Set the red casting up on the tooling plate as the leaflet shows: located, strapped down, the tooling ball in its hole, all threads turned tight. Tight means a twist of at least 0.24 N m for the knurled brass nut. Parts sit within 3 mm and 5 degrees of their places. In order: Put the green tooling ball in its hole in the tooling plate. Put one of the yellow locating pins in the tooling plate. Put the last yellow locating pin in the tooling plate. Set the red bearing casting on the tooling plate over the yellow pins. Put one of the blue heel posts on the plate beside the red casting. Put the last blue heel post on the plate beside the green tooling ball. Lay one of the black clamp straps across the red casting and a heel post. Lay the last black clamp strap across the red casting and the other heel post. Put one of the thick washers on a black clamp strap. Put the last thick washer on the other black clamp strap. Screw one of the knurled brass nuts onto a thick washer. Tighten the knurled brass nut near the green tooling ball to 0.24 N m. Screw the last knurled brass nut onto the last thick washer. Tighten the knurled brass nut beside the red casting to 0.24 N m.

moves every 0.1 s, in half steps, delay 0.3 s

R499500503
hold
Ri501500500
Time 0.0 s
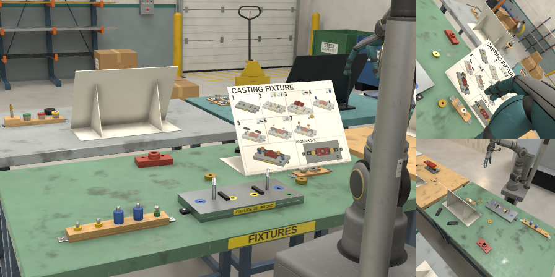C516 R603553599500600500442500582081t513490603i520589604m505590605e596532510

Rm501500500
Ri502500500m502500500
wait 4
R496502500i500499500
R477512492500498500500t500506501i500491501m500494500
R450524484500496500500t500511501i500486501m500488500
R415540473500492500500t500512501i500486501m500488500
R389554464500490500500t500512500i500488500m500488500
R369564458500488500500t500511500i500489500m500488500
R361570455500488500500t500512500i500490500m500488500
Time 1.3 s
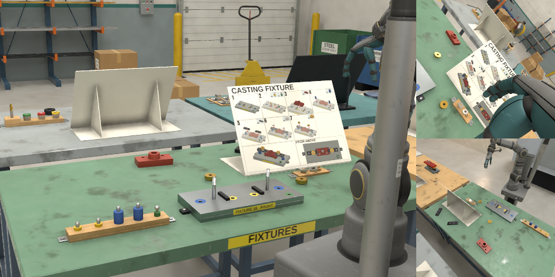C516 R600555598500600500441500581074t513495604i520580605m505584605e596532507

R359572453500486500500t500512500i500495500m500488500
R359572453498486501500t500505500i500495500m500495500
R359570453498486501500t500503500m500496500
R359570453498486501500t500500499i500499500m500499500
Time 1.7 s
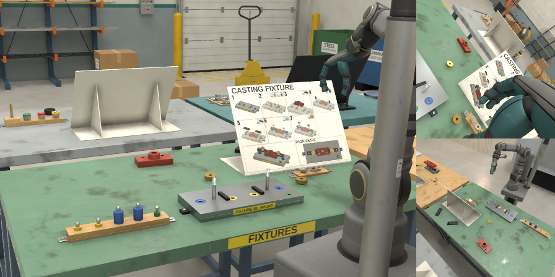C516 R581564591500600500437500577046t513509605i520566606m505569605e598534497

R357572454500486500500t500508499i500496499m500495499
R357572454501488502500t500501500i500499500m500499500
R357572454501488502500t500505499i500496499m500497499
R359572453499488503500t500499500i500501500m500501500
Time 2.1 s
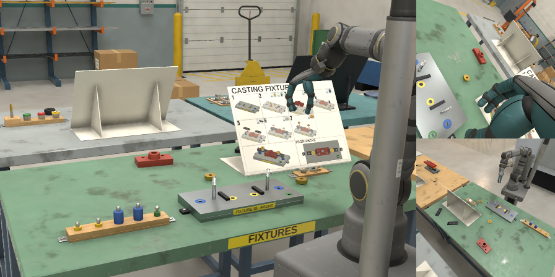C516 R557576584501600500431501572034t513515605i520561606m505562605e599535492

R359572453499486503500
R359572453499486503500t500498501
R357572454501486502500
R357570454501486502500
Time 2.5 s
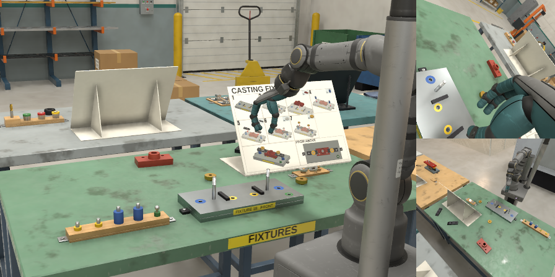C516 R534588576501600500426500568027t513520604i520558605m505559605e597534495

R355570455501486502500
R354570453499486503500
R354572453499486503500
R357574454499486503500
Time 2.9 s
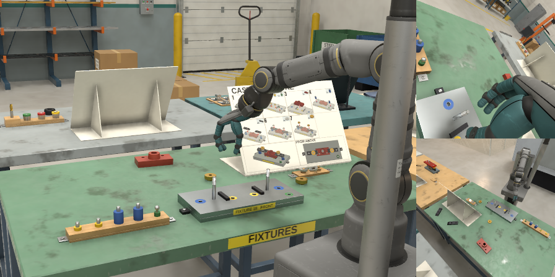C516 R511600568501600500421501562030t513518605i520560605m505560605e590532505

R362574456500488504500
R377576461499490503500
R408570472501492502500
R439560485
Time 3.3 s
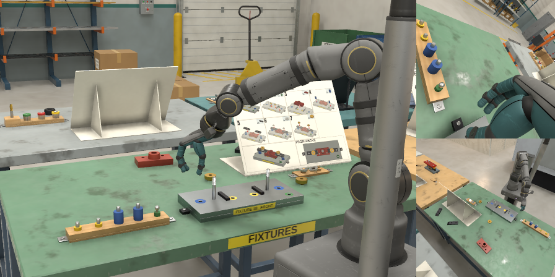C516 R488611560501600500417501555030t513518605i520560605m505561605e579535523

R470540495
hold
hold
hold
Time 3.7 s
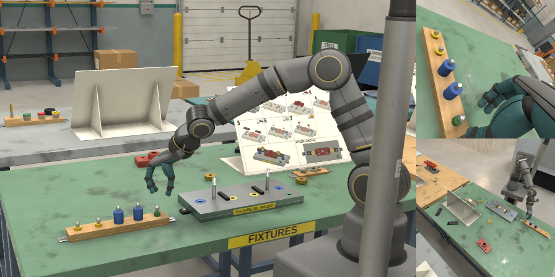C516 R471623554501600500414501551030t513518605i520560605m505561605e564542531

hold
hold
hold
R502498504
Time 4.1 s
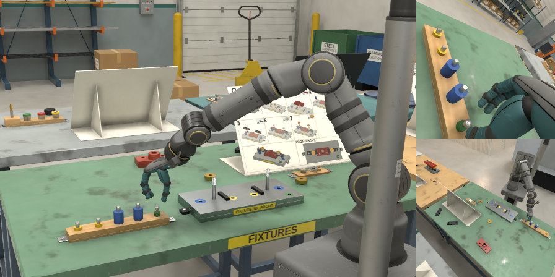C516 R469626554500600500414500551030t513518605i520560605m505561605e562543532

hold
R502498504
R502498504
hold
R501498502
hold
R500508500
R502528499
R504542498
R502548499498500501500
R502544499
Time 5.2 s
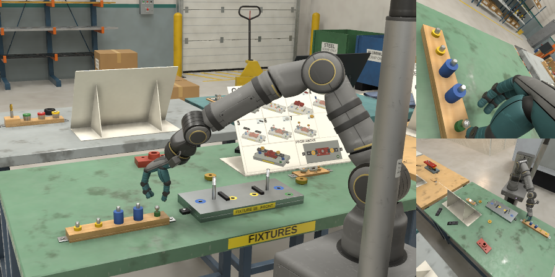C516 R469626555500600500414500551030t513518605i520560605m505561605e562543532

R503536501
R503526501
hold
hold
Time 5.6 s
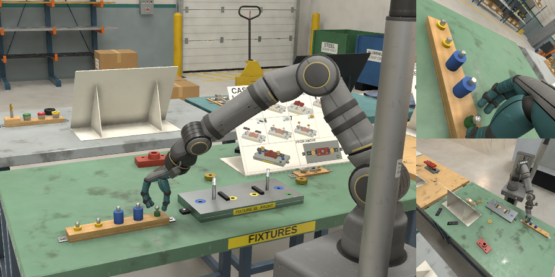C516 R469633554500600500414500551030t513518605i520560605m505561605e559545532

R501500502
hold
hold
Rt500506500i500496500m500496500
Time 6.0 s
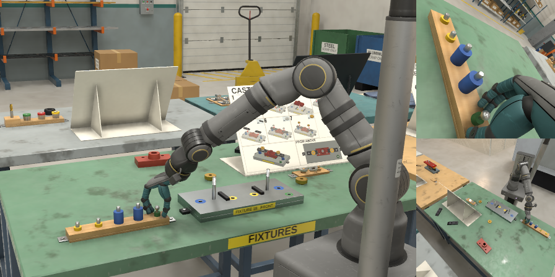C516 R469636554500600499414500551030t513518605i520560605m505561605e558546532

hold
Rt500506500i500496500m500496500
Rt500505500i500496500m500496500
Rt500504500i500496500m500496500
Rt500505500i500496500m500496500
Rt500505500i500496500m500496500
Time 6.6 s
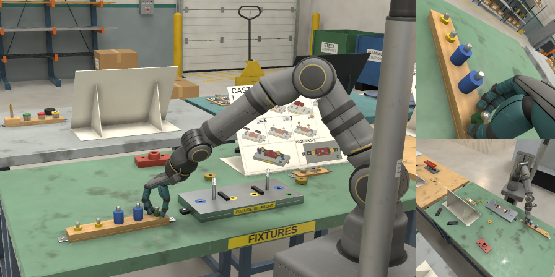C516 R469636554500600499414500551021t513523605i520557605m505557605e558546532

Rt500500499i500495500m500496500
Rt500500499i500495500m500496500
Rt500503499i500499500m501500500
Rt500509498i500499499m500500499
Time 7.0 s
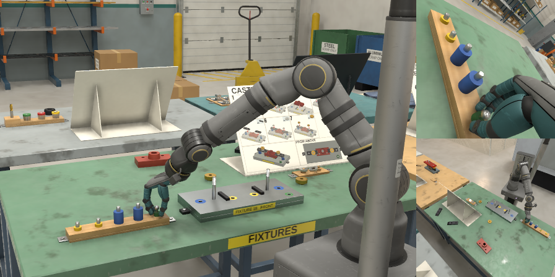C516 R469636554500600499414500551012t513527605i520552605m505552605e558546532

Rt501512498m500499499
R501496502t501509498i499498499
R501490502i499497499m500497499
R501482502
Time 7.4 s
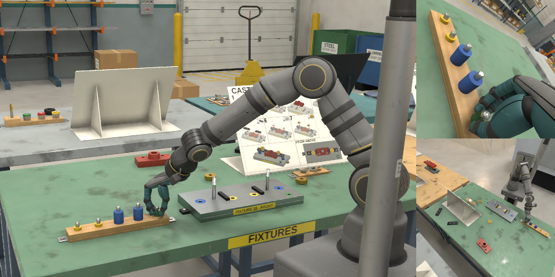C516 R469636554500600499414500551011t513527604i520550606m506551605e558546532

R501474502
R500470500
R500470500
R501476502
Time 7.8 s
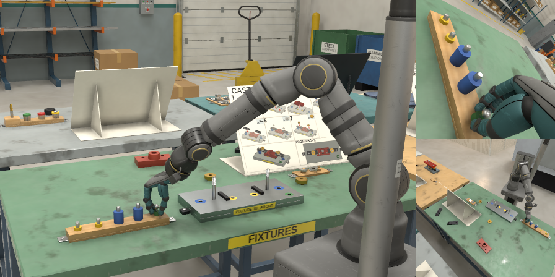C516 R470635554500600499414500551010t513529605i520551605m506551605e559545532

R501484502t500503499i500498499
hold
hold
hold
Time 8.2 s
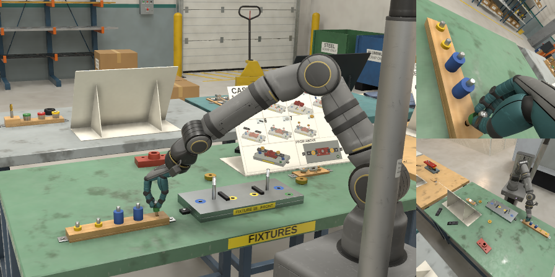C516 R469630554500600499414500551004t513533603i520549605m505550604e560544532

R518484501501508502500
R539472505501516502500
R576466509503534501500
R605470516503550501500
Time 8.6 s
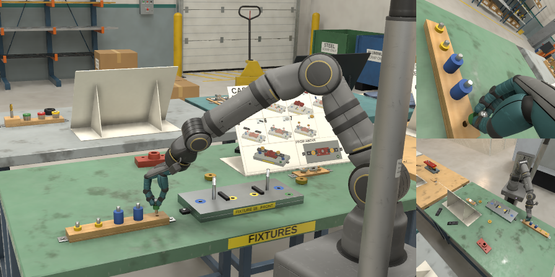C516 R469630554500600499414500551003t513533603i520549604m506550604e561544532

R627478522503562501500
R638484528503568501500
R641488536502570499500
R641490540504570498500
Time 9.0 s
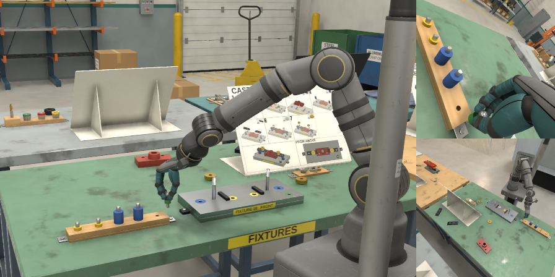C516 R479625555499600501422499563003t513533603i520549604m506550604e567539525

R639492545504570498500
R638492550504572498500
R634494554504572498500
R632494561503572497500
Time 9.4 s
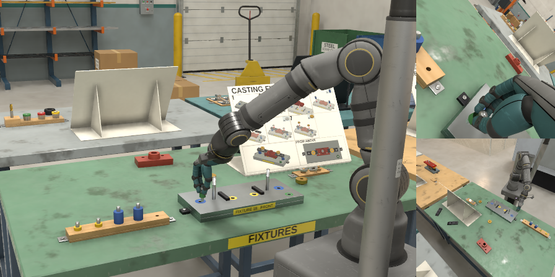C516 R501623560499600502451497587003t513533603i520549604m506550604e579534517

R629494565503572497500
R627494570503572497500
R625496575503570497500
R623500580503570497500
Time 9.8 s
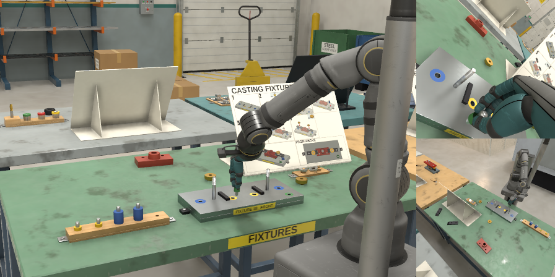C516 R523622569500600504489496599003t513533603i520549604m506550604e587532512

R617506581503568497500
R604516577503562497500
R574528558501544497500
R545538535501526497500
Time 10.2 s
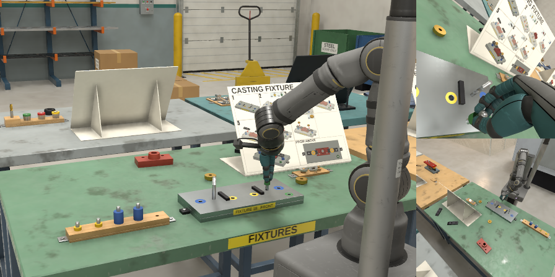C516 R543621580503600505528494596003t513533603i520549604m506550604e589532512

R520532516
hold
hold
hold
